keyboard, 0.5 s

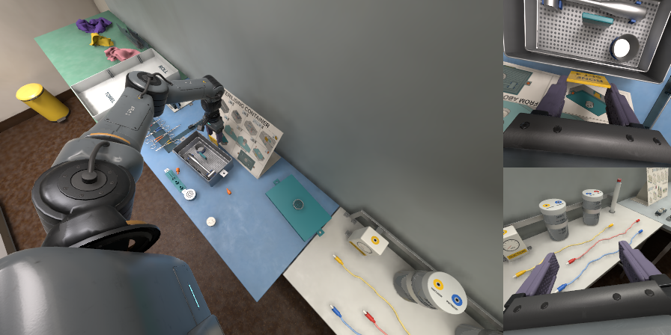R 275 648 -270, 94 35 4, 12 -21 -97, 94. L -191 801 578, -9 99 -12, -76 2 66, 59. Base. Head 57 64. Camera 927, 0 89 45, 100 0 0

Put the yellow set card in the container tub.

L> a3 f30 k3 l2 x6
